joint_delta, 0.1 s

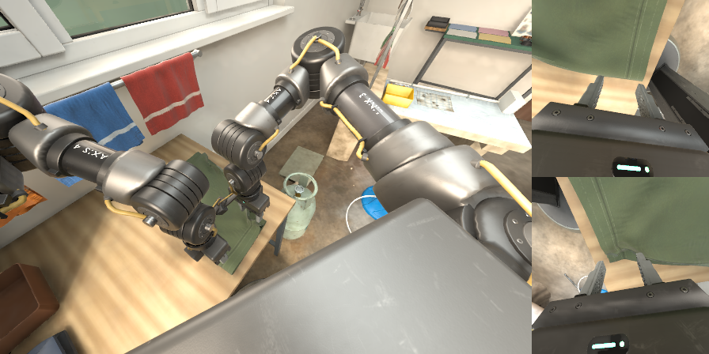R joints 99 11 -110 129 -70 -4 87, 368 -96 89, 0 0 -100, 88 48 0, 55. L joints 101 -4 -108 133 -68 -5 164, 300 38 94, 0 0 -100, -88 -48 0, 57. Torso joints 680. Base. Head -25 53. Camera 118 -32 608, 55 -26 -79, -42 -91 0

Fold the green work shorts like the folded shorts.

R483481495486501485504500 L485492490497499483503500 B500500500
